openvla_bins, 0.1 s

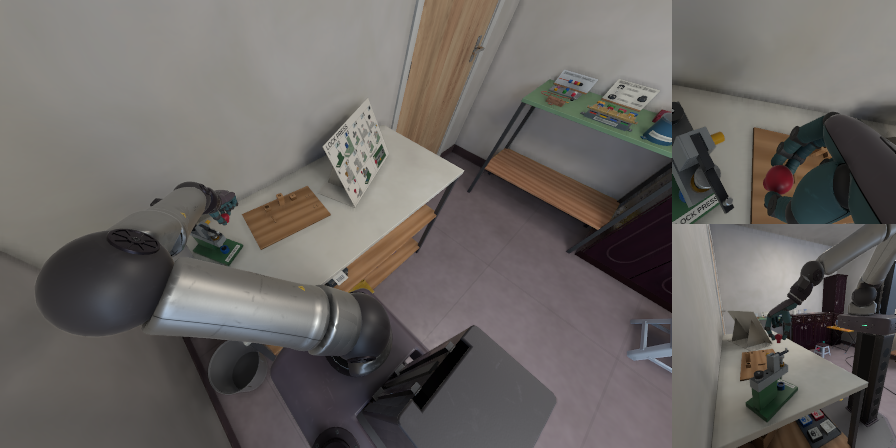R -359 -22 782, -1 60 80, -13 -79 59, 22, tips 15 29 124, 24 66 125, 7 66 125, -10 41 61, -22 40 55. Base. Camera 805, 0 -60 -80

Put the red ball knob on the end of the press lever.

124 133 125 128 128 128 18 128 129 128 128 128 128 128 127 128 128 128 128 128 128 128 128 128 128
